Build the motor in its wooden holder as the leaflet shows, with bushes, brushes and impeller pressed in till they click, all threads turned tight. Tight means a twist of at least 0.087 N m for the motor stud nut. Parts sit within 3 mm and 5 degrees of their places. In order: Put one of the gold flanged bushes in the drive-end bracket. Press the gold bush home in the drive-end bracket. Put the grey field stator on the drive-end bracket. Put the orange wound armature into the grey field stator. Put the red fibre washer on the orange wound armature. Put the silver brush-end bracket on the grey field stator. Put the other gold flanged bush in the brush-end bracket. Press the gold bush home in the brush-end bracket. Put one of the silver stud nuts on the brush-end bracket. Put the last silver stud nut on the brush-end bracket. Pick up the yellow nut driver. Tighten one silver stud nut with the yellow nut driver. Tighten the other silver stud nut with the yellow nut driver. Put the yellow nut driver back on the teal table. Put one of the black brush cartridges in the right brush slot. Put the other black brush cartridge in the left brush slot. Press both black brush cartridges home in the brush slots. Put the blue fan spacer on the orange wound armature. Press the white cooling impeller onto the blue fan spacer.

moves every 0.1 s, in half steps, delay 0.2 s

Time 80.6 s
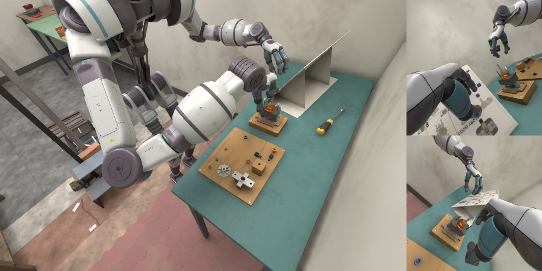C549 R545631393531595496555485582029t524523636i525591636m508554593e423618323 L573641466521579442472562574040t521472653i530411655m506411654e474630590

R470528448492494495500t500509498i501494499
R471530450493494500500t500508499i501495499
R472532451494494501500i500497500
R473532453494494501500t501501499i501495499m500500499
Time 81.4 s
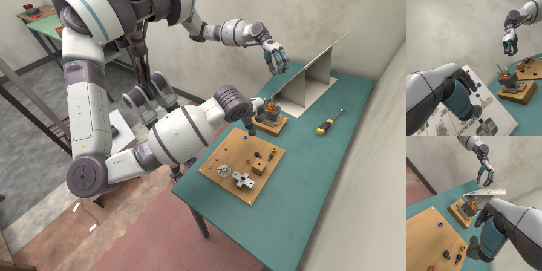C549 R534643374534594490548492587016t524531633i526581635m509554593e402616317 L573642466521579442472562574040t521472653i530411655m506411654e474630590

R480540460503492517500t500501500i500501500m499500500
R485540464507492519500t500500501
R487540468508494521500i499505502
R489540471511494522500m500500501
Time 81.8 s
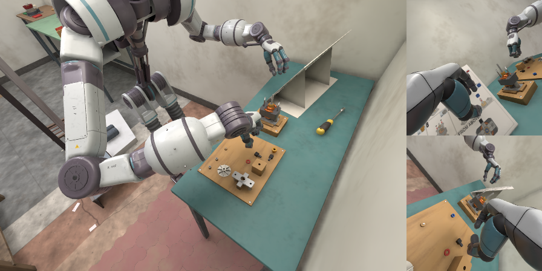C549 R529651366525597494544494589011t524535633i526580634m508554592e400614316 L573642466521579442472562574040t521472653i530411655m506411654e474630590

R492542475510494520500
R494546478510496520500
R494548483509496518500
R495548484507496515500
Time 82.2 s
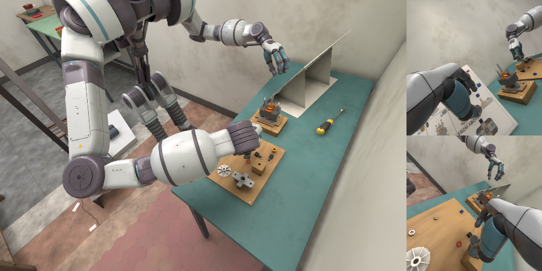C549 R527660361511599502542494591013t524535633i526582635m508554593e403615317 L573642466521579442472561574040t521472653i530411655m506411654e474630590

R496546490505496509500
R497540495503498505500
R499534498e505504504
R500524500
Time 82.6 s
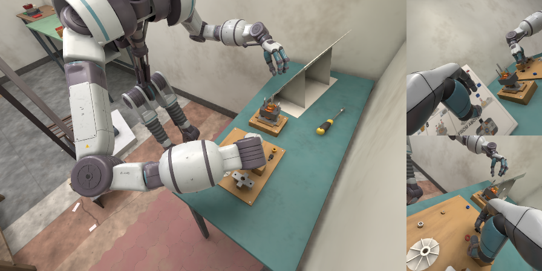C549 R526669359503600507540492591013t524535633i526582635m508554593e406618319 L573642466521579442472561574040t521472653i530411655m506411654e474630590

R502514499
R500508500
R500504500
hold
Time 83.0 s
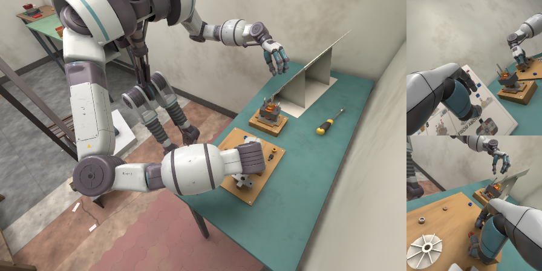C549 R526673359503600506540493591013t524535633i526582635m508554593e406618319 L573642466521579442472561574040t521472653i530411655m506411654e474630590

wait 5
R499504498
R499510498
R499516498
R498518501
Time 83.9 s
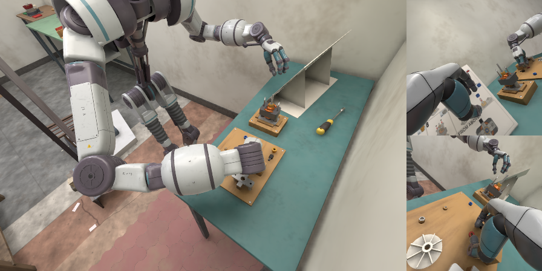C549 R526674359503600506540493591013t524535633i526582635m508554593e406619320 L573642466521579442472562574040t521472653i530411655m506411654e474630590

R498516501
R500510500
hold
hold
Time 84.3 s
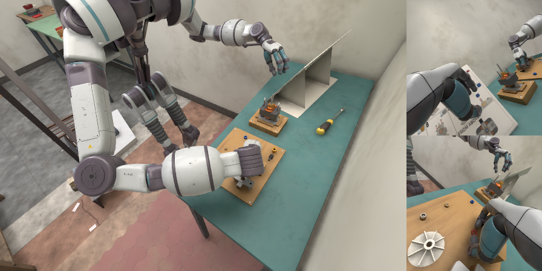C549 R526677359503600506540493591013t524535633i526582635m508554593e406620320 L573642466521579442472561574040t521472653i530411655m506411654e474630590

Rt499502500i500498500
Rt500505500i501495500
hold
Ri500495500
Ri500495500
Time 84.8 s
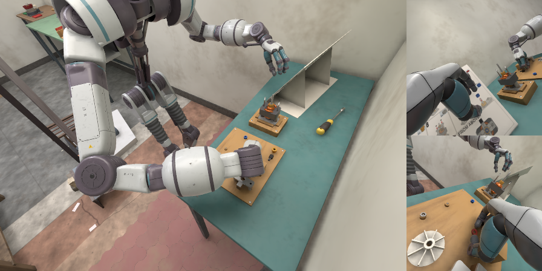C549 R526677359503600506540493591008t524538633i526579635m508554593e406620320 L573642466521579442472562574040t521472653i530411655m506411654e474630590

Ri500495500
Rt500502500i501495500
Rt500504500i501495500
Rt499500500i500499500
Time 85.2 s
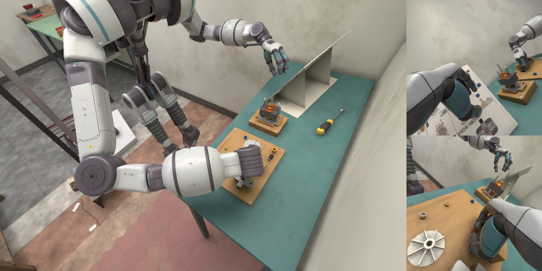C549 R526677359503600506540493591003t525540633i527573636m508554593e406620320 L573642466521579442472562574040t521472653i530411655m506411654e474630590

Rt500502498i500498498m500500498
Rt500503498i500497497m500499496
Rt501505498i501495498
Rm500500496
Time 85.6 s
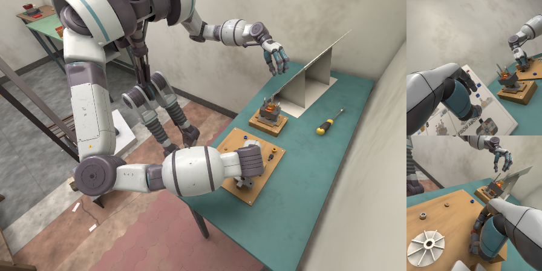C549 R526677359503600506540493591003t524540633i527572635m508554591e406620320 L573642466521579442472562574040t521472653i530411655m506411654e474630590

Rm500500496
Rm500500496
Rm500500496
R500496500
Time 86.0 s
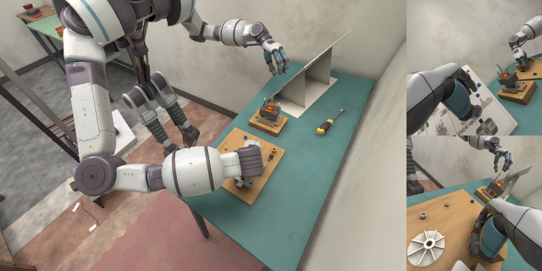C549 R526677359503600506540493591002t524540633i527572636m508554587e406620320 L573642466521579442472562574040t521472653i530411655m506411654e474630590

R501488502m500500497
R502470503499500498500m500501497
R502450508497502495500
R505432516493504488500
